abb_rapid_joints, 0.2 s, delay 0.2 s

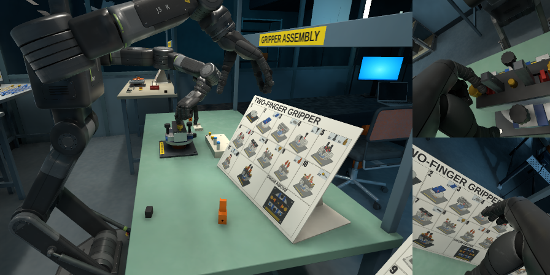R joints 99 71 -79 93 80 -75 22, 510 -415 331, 0 0 -100, 100 0 0, 96, tips 15 -12 123, 21 106 124, 4 106 125, -13 107 122, -28 104 102. L joints 88 0 -101 57 129 -91 -108, 410 -46 134, -1 2 -100, 95 30 -1, 37, tips 15 -7 125, 21 -74 126, 7 -44 74, -10 -40 66, -21 -39 60. Torso joints 371. Base. Camera 295 -996 429, 19 92 -35, 98 -20 0
T_ROB_R: MoveAbsJ [98.6,71.0,-78.7,93.0,79.9,-74.7,22.4], vmax, fine, tool0;
T_ROB_R: g_MoveTo 96.0;
T_ROB_R: Set_thumb [15.0,-12.0,123.1];
T_ROB_R: Set_index [21.1,105.7,124.2];
T_ROB_R: Set_middle [4.0,106.2,125.3];
T_ROB_R: Set_ring [-12.5,106.7,121.6];
T_ROB_R: Set_little [-28.1,104.4,102.2];
T_ROB_L: MoveAbsJ [87.6,-0.1,-101.3,57.4,129.4,-91.2,-107.8], vmax, fine, tool0;
T_ROB_L: g_MoveTo 36.7;
T_ROB_L: Set_thumb [15.0,-7.4,124.5];
T_ROB_L: Set_index [21.2,-74.4,125.6];
T_ROB_L: Set_middle [6.7,-43.7,74.0];
T_ROB_L: Set_ring [-9.8,-40.3,66.1];
T_ROB_L: Set_little [-21.1,-38.7,60.1];
Set_torso [371.2];
Set_base [0.0,0.0,0.0];

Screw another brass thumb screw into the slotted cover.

T_ROB_R: MoveAbsJ [98.6,71.1,-78.7,92.7,80.0,-74.5,22.1], vmax, fine, tool0;
T_ROB_R: Set_thumb [14.9,-11.9,123.1];
T_ROB_L: MoveAbsJ [87.5,1.5,-100.9,61.4,129.2,-87.4,-104.8], vmax, fine, tool0;
T_ROB_L: g_MoveTo 42.5;
T_ROB_L: Set_thumb [15.3,-7.2,124.5];
T_ROB_L: Set_index [6.1,-85.9,124.0];
T_ROB_L: Set_middle [6.7,-43.7,74.1];
T_ROB_L: Set_ring [-9.9,-40.0,65.6];
T_ROB_L: Set_little [-20.9,-38.6,60.1];
Set_base [0.1,-0.3,-0.1];
